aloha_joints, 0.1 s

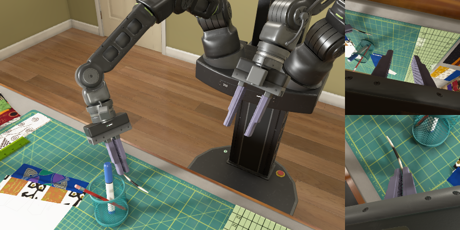R joints -14 58 -39 67 49 60 80, 687 -150 27, 20 47 -86, 92 -39 0, 5. L joints -28 8 -10 114 -36 35 35, 565 111 208, 53 -10 -84, 8 99 -6, 42. Torso joints 595. Camera 1122 276 683, -67 -41 -62, -53 85 0
[-0.490, 0.145, -0.178, 1.988, -0.622, 0.608, 0.603, 0.38, -0.251, 1.011, -0.675, 1.161, 0.862, 1.050, 1.398, 0.04, 0.595]

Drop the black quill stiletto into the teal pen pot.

[-0.490, 0.145, -0.178, 1.988, -0.623, 0.608, 0.603, 0.38, -0.273, 0.975, -0.690, 1.139, 0.834, 1.092, 1.439, 0.00, 0.595]
